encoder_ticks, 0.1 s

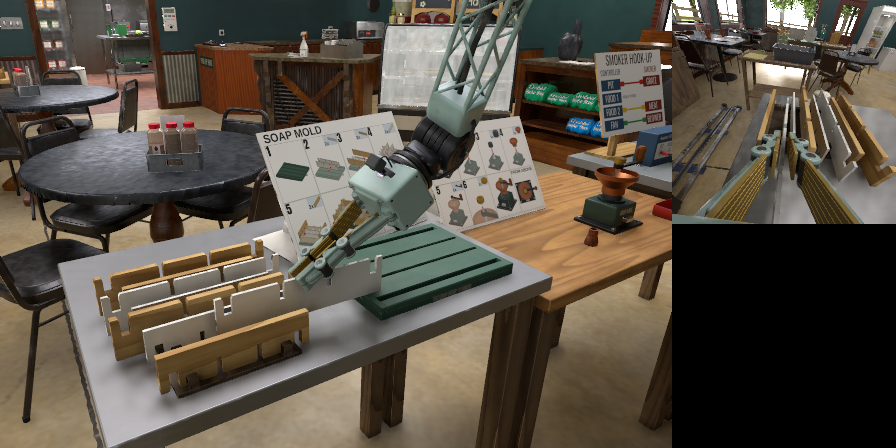R joints 12 50 104 64 64 28, 789 122 105, 0 83 -56, 100 0 0, 14. Torso joints 146. Base. Camera 117 481 510, 78 -49 -38, -52 -85 1
2182,2616,3230,2776,2781,2371,14,146,0,0,2048

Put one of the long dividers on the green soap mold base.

2182,2617,3230,2776,2781,2371,0,146,0,0,2048
